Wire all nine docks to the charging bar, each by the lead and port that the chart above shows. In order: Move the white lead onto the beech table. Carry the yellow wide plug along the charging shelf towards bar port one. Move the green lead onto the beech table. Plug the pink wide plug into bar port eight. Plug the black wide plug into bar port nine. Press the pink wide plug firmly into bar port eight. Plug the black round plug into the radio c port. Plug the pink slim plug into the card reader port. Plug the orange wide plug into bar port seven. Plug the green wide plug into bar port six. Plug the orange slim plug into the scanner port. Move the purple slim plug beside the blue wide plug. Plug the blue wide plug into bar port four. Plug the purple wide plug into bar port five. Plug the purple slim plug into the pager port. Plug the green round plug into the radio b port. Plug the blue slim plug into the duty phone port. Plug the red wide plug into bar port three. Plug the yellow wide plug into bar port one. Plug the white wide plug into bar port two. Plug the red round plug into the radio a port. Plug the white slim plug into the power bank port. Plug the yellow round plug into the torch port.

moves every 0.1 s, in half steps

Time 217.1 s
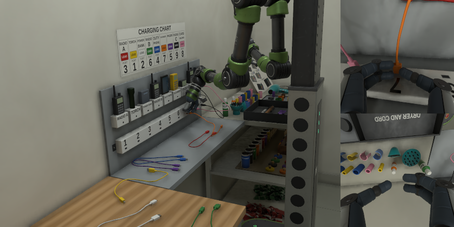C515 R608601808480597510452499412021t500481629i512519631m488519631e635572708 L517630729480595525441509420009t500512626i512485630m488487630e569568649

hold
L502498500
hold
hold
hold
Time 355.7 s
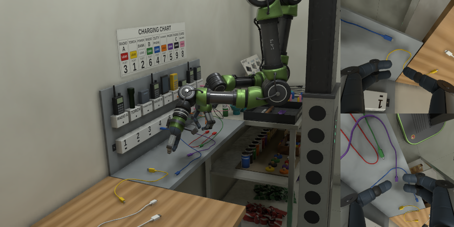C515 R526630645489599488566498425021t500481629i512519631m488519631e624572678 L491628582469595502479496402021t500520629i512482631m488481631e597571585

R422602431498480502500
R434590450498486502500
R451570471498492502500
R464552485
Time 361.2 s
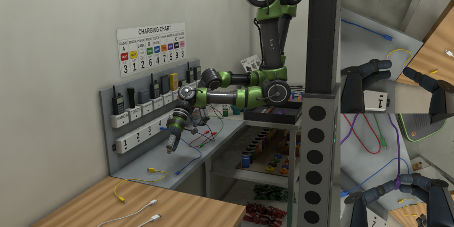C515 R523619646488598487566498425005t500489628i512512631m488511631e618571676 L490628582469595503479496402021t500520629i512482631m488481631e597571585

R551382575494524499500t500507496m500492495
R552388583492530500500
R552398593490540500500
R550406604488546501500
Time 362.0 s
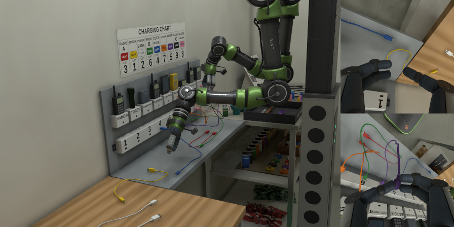C515 R538589681477595480518484403005t500489628i512512631m488511631e630572683 L490627583469595502479496402021t500520629i512482631m488481631e597571585

R528484643480574502500
R518500645480574502500
R503522642482572502500
R486538636484566503500
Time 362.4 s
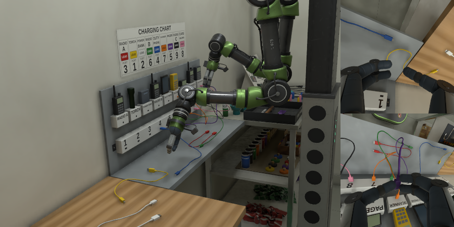C515 R540590705467592480477472407005t500489628i512512631m488511631e631572685 L491627583469595502479496402021t500520629i512482631m488481631e597571585

R462556618490548502500
R439564599494532501500
R427560572
R427548552
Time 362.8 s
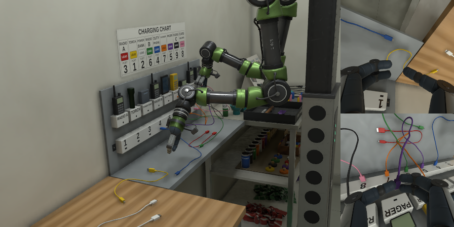C515 R530600721463591482461468414005t500489628i512512631m488511631e622571689 L490627583469595502479496402021t500520629i512482631m488481631e597571585

R441534533
R457522519
R478512511
Rt500505498i500495497m500494497
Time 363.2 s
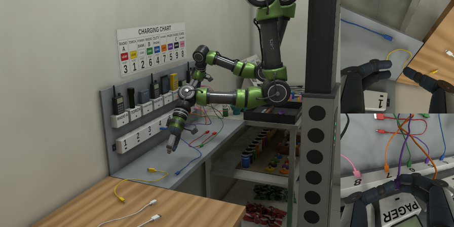C515 R523604725463591483461468414005t500489628i512512631m488511631e615570691 L490627583469595502479496402021t500520629i512482631m488481631e597571585

hold
hold
hold
hold
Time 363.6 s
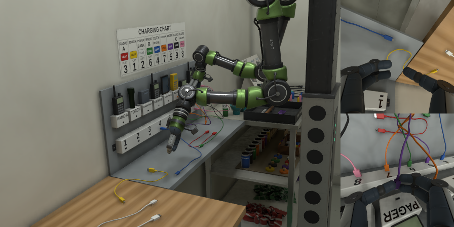C515 R523604725463591483461468414005t500489628i512512631m488511631e615570691 L491627583469595502479496402021t500520629i512482631m488481631e597571585

R497492505503494505500
R492486510508490509500
R488482513510486510500
R490484512508488511500
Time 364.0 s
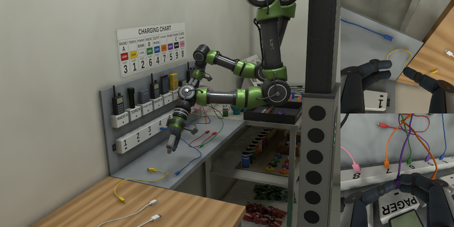C515 R521602727460590485467470410005t500489628i512512631m488511631e616570691 L491627583469595502479496402021t500520629i512482631m488481631e597571585

R491490508506492507500
R493496506
hold
R496500501
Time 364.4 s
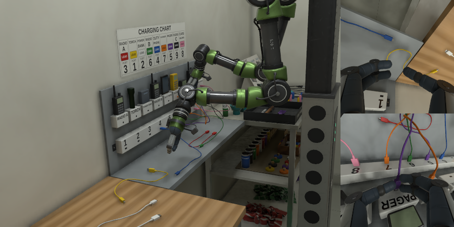C515 R519601728459590485470471409005t500489628i512512631m488511631e615570691 L491627583469595502479496402021t500520629i512482631m488481631e597571585

hold
hold
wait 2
R502498502500500502500
R504498501503500504500
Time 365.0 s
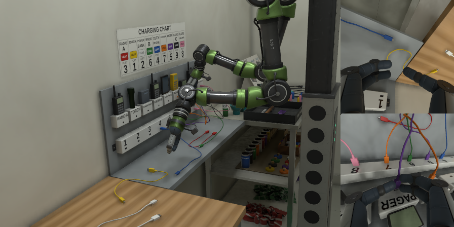C515 R519601728458590485470471409005t500489628i512512631m488511631e615570691 L491627583469595502479496402021t500520629i512482631m488481631e597571585

R504498501503500505500
R502498502503500505500
R500498502503500504500
R500498502504500501500
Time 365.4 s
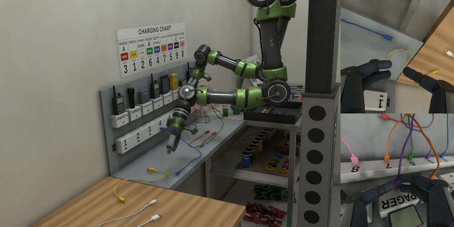C515 R519601728456589487471472409005t500489628i512512631m488511631e617570691 L491627583469595502479496402021t500520629i512482631m488481631e597571585

R498498502500500502500
R496498503496500503500i500494497
R495498503498500500500t500506497m500493496
R495498503504500497500t500507496i500493496
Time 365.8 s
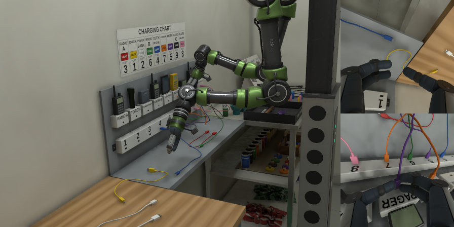C515 R519601728456589486471472409005t500489628i512512631m488511631e616570691 L491627582469595502479496402021t500520629i512482631m488481631e597571585

Ri500492496m500492495
hold
Rt500507496
hold
hold
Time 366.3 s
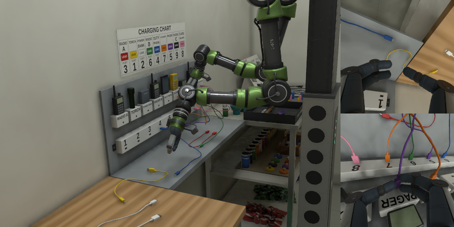C515 R519601728457589488471474408005t500489628i512512630m488511631e616570691 L491627583469595502479496402021t500520629i512482631m488481631e597571585

R496498503495500503500t500511493i500489494m500489493
R495498505491500506500t500512492i500488494m500488492
R493498506496500503500
R491496504504500499500
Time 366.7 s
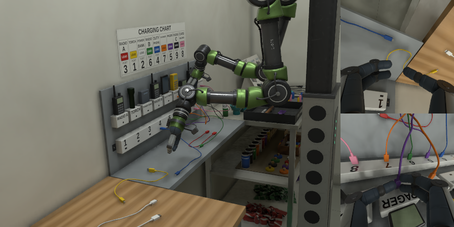C515 R519601728456588486471471409005t500490627i512512630m488511631e616570691 L491627582469595502479496402021t500520629i512482631m488481631e597571585

R489496506504500499500
R489498506498500502500
R489498506498500502500
R489498506
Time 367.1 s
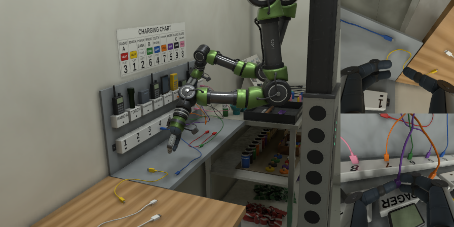C515 R518601729456589486471471409005t500490627i512512630m488511632e615570692 L491627582469595503479496402021t500520629i512482631m488481631e597571585

R487498507
hold
hold
R489498506497500507500t500514491i500486493m500486491
R491500506494500511500t500515490i500485492m500484490
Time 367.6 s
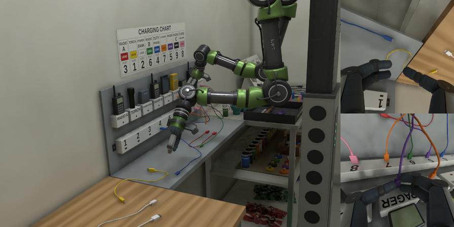C515 R518601729455588486471471409005t500490627i512512630m488511632e615570692 L491627582469595503479496402021t500520629i512482631m488481631e597571585

R491500506493498514500
R491500506492498512500t500515489
R489498506497500507500
R487498507502500502500
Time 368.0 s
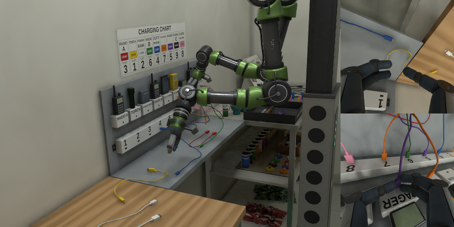C515 R518601729450585482474466410005t500490627i512512630m488511632e618571691 L491627582469595502479496402021t500520629i512482631m488481631e597571585

hold
R487498507502500502500
hold
R491498506498500502500
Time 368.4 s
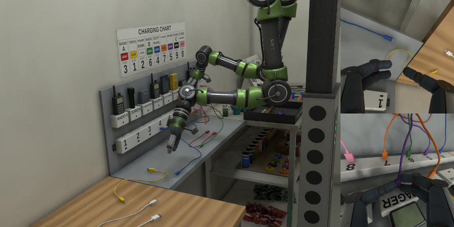C515 R517601729450585484473467410004t500490627i512512630m488511632e618571691 L491627582469595502479496402021t500520629i512482631m488481631e597571585

hold
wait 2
R495498503
R498498500
R502498500
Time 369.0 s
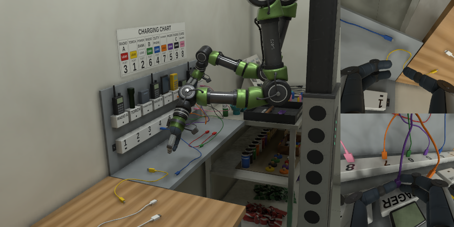C515 R517601729450585483474466410004t500490627i512512630m488511632e618571691 L491627582469595502479496402021t500520629i512482631m488481631e597571585

R504498499
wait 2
R504498497
Rt500514491i500486492m500485490
Rt500510494i500489494m500488492
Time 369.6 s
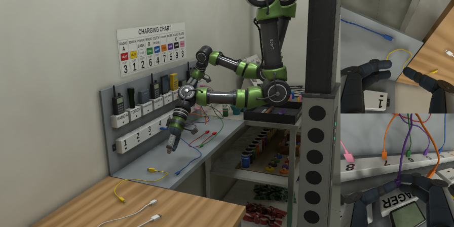C515 R517601729449585483474466410004t500490627i512512631m488511632e618571691 L490627583469595502479496402021t500520629i512482631m488481631e597571585

Rt500511494
R502500500t500506496i500492496m500492494
Rt500498500i500500498m500501497
Rt500491502i500506500m500507498
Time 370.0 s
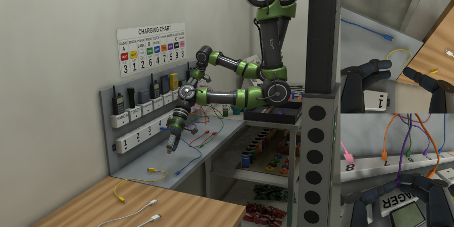C515 R517601729449585483474466410005t500490627i512512631m488511632e618571691 L491627583469595502479496402021t500520629i512482631m488481631e597571585

R500498502t500490503i500507500m500508499
R502498502502500502500t500491503i500507501m500507501
R504496499503500504500t500497501i500503500
R510492498504500507500m500501500
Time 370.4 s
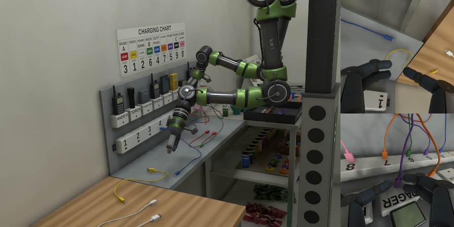C515 R517601729449584484474467409022t500479630i512519631m488518631e619571691 L490627583469595502479496402021t500520629i512482631m488481631e597571585

R516486497504500509500i500499500
R524480499507500513500
R530474498510500516500
R534472497510500520500
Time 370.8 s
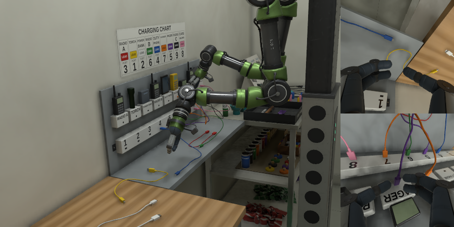C515 R520599729443581487476468408021t500480630i512519631m488518630e625572689 L491627583469595502479496402021t500520629i512482631m488481631e597571585

R534474495510500520500
R525482495507500515500
hold
hold
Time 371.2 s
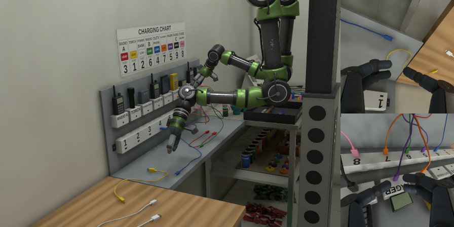C515 R525595728436576490479471407021t500480630i512518631m488518630e633573685 L491627583469595502479496402021t500520629i512482631m488481631e597571585

hold
hold
hold
R518490490
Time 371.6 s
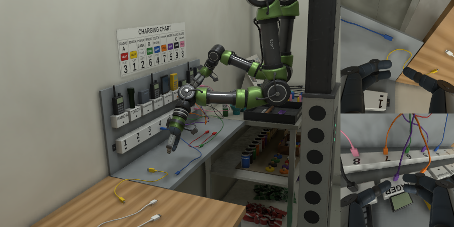C515 R524595728436576490479471407021t500480630i512518631m488518630e633573685 L490627583469595502479496402021t500520629i512482631m488481631e597571585

R536480476
R558470453
R573466428502498500500
R581472397505486497500
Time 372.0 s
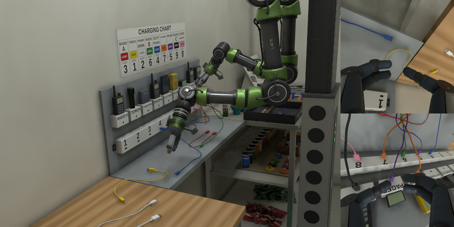C515 R532591722436576491479471407021t500480630i512518631m488518630e641572682 L491627583469595502479496402021t500520629i512482631m488481631e597571585

R582484373509472494500
R572504356516452488500
R556524349523434485500
R531548355528416480500
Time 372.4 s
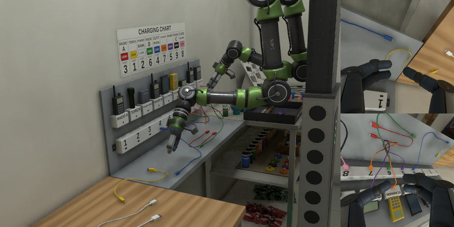C515 R545591699443581484500480402021t500480630i512518631m488518630e657570682 L491627582469595502479496402021t500520629i512482631m488481631e597571585

R508568361532404479500
R486588376534398477500
R468602388534398477500
R451616404532402477500
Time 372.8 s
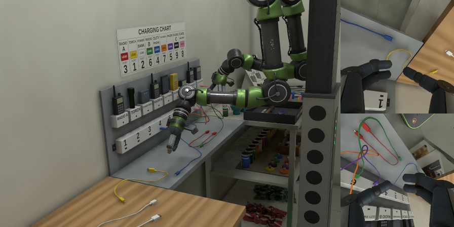C515 R545604677468591476552496415021t500480630i512518631m488518630e655570687 L491627583469595502479496402021t500520629i512482631m488481631e597571585

R440630419530410479500
R434642438523428485500
R438648456516450490500
R449638472507472494500
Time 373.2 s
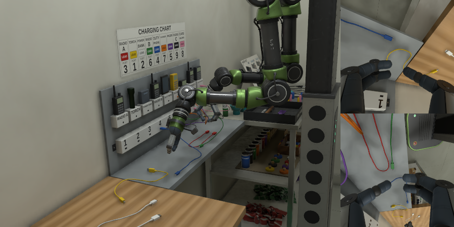C515 R534628665488597480584499445021t500480630i512518631m488518630e640572685 L490627583469595502479496402021t500520629i512482631m488481631e597571585

R462620485
R478594494
R487568499
R496540499
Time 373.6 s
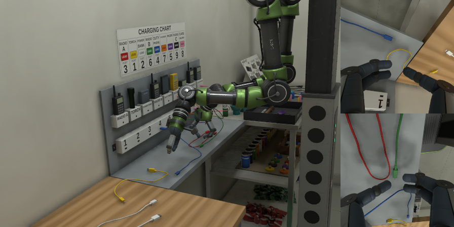C515 R529646663491598481587498450021t500480630i512518631m488518630e632573683 L490627583469595502479496402021t500520629i512482631m488481631e597571585

R498518500500500502500
hold
hold
hold
R499502494
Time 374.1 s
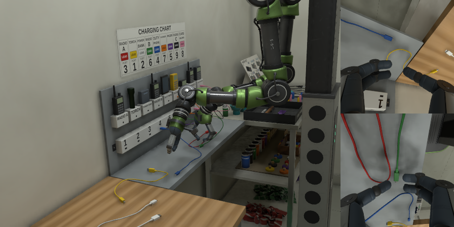C515 R529648663490598481587499450021t500480630i512518631m488518630e632572683 L491627582469595502479496402021t500520629i512482631m488481631e597571585

R498506488
R495510485498502500500
R492510483
R492510483
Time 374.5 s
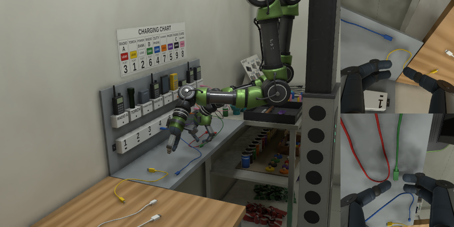C515 R528649661490598480586499450021t500480630i512518631m488518630e630572683 L490627583469595502479496402021t500520629i512482631m488481631e597571585

R495512485500502502500
R498520490
R501530496
R505526503
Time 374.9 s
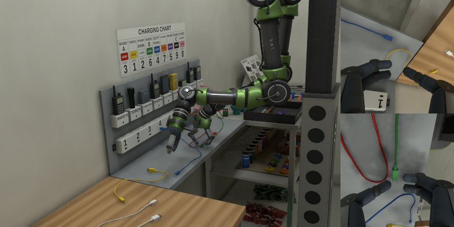C515 R527653659489598481586499449021t500480630i512518631m488518630e628572682 L490627582469595502479496402021t500520629i512482631m488481631e597571585

R508518509
R519506521
R524502528
R521504522
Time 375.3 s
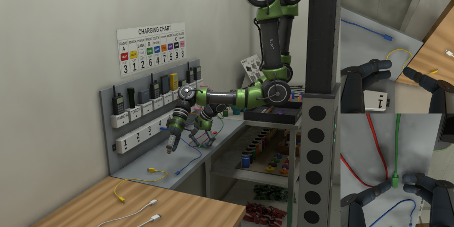C515 R528655661489598481586499449021t500480629i512518630m488518630e629572682 L490628582469595502479496402021t500520629i512482631m488481631e597571585

R510506508
hold
R502506500
Rt500500501
hold
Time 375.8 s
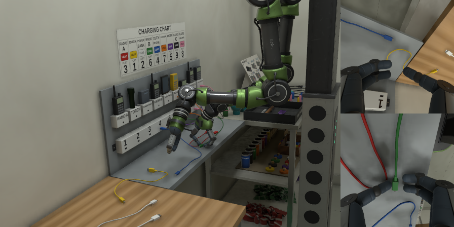C515 R529655662489598481586500449020t500481629i512518630m488518630e630572683 L491627583469595502479496402021t500520629i512482631m488481631e597571585

Ri500501501
Rt500503501i500497501m500496500
Rt500504501i500496501m500495500
Rt500504500m500495500
R506506499t500499500i500495500m500495500
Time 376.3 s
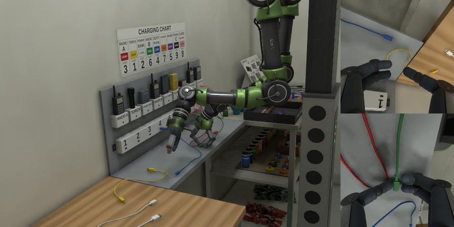C515 R529655662489597481586500449013t500484629i512515630m488514630e630572683 L490627583469595502479496402021t500520629i512482631m488481631e597571585

Ri500495500m500495500
Rm500495500
Ri500496501m500495500
Ri500496501m500495500
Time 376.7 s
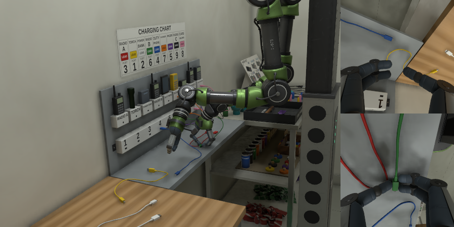C515 R529655662489598481586500449010t500482629i512510630m488508631e630572683 L491627582469595502479496402021t500520629i512482631m488481631e597571585

Ri500496501m500495500
Ri500496501m500500499
Rt500501500i500499500m500499499
Rt500506497i500497498m500496497
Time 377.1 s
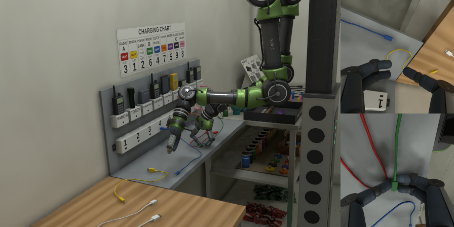C515 R529655662489598481586500449008t500481629i512507630m488507630e630572683 L491627582469595502479496402021t500520629i512482631m488481631e597571585

Rt500510495i500494496m500492496
Rt500511494i500493496m500491495
hold
Rt500509496m500492496
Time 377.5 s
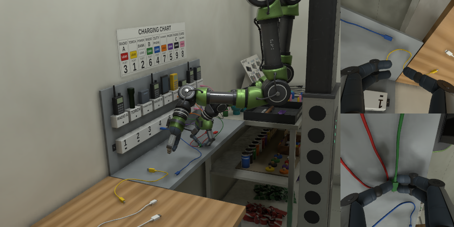C515 R529655662489598481586499449005t500484627i512507629m488506630e630572683 L491627582469595502479496402021t500520629i512482631m488481631e597571585

Rt500508496
hold
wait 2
R504494501
R504480501
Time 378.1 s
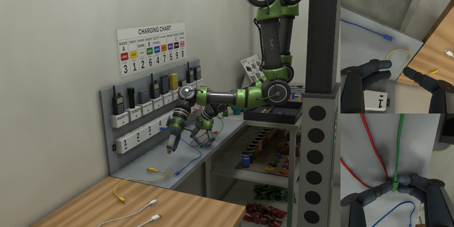C515 R529655662489598481586499449005t500484627i512507630m488506630e630572683 L491627582469595502479496402021t500520629i512482631m488481631e597571585

R502454500
R499428496t500505499i500495498m500494497
R494402493500502500500
R492386489500504500500t500505498
